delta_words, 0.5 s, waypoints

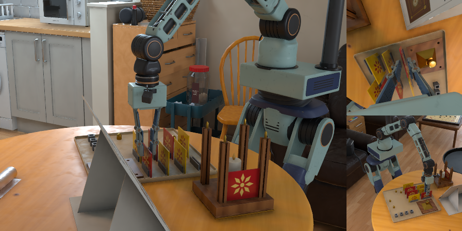R -65 455 1200, 0 100 0, -95 0 -32, 22. Base. Camera 535, 1 29 96, 100 -2 0

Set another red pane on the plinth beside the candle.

R right 1 down 1 close 22 B500500500
